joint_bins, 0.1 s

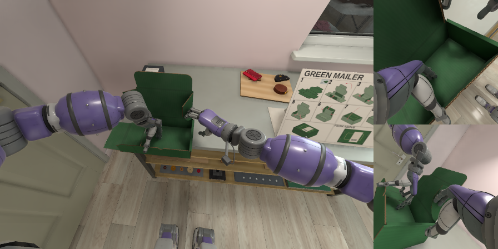R joints 54 47 -78 110 -31 -12 82, 438 4 919, 39 48 -79, 49 62 62, 71, tips 15 4 124, 25 92 125, 7 89 125, -10 41 66. L joints 71 49 -84 104 56 -69 46, 388 175 840, -46 10 -88, -86 20 47, 96, tips 15 19 121, 22 -95 127, 6 -98 125, -10 -40 66. Torso joints 500. Base. Head 5 55. Camera 115 6 1383, 57 5 -82, 9 -100 0

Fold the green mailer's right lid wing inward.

123 132 134 125 125 137 128 190 128 128 128 128 128 128 128 128 128 128 128 128 128 128 128 128 128 128 128 255 128 128 128 128 128 128 128 128 128 128 128 128 128 128 128 128 128 128
